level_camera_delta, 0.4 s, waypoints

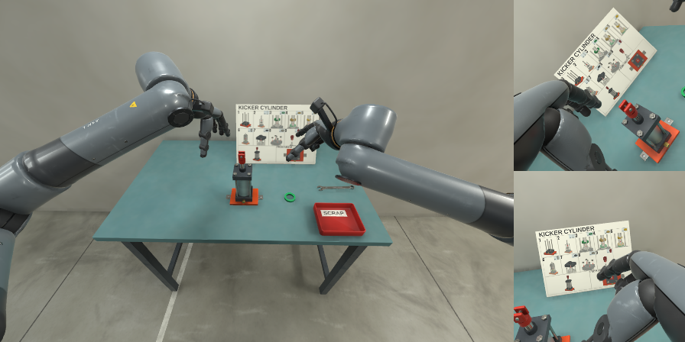R 114 299 440, -58 77 28, 43 1 90, 70, tips 17 -12 122, 29 103 124, 6 44 75, -13 40 68. L -123 295 457, 0 100 0, -36 0 -93, 96, tips 17 12 122, 29 -105 124, 6 -106 125, -18 -106 121. Base. Head 0 42. Camera 634, 0 67 74, 100 0 0

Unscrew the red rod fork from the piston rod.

R474531523502489517473t500519502i498479501m500500500r500500499 L536531535500500499472t500482502i498519501m500520500r502520500 B500500500 E500500
